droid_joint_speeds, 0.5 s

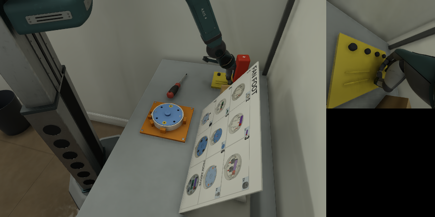R joints 3 94 61 -15 -27, 703 -38 11, 9 -27 -96, 95 30 0, 0, tips 18 34 106, 19 55 108, 7 43 71. Torso joints 856. Base. Camera 248 -704 632, 11 69 -71, 98 -21 -5

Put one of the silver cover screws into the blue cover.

[0.00, -0.04, 0.04, -0.01, 0.00, 1.00, 0.000, 0.000, 0.000, 0.000, 0.000, 0.000, 0.000, 0.000, -0.003, 0.000, 0.000, 0.000, 0.000]
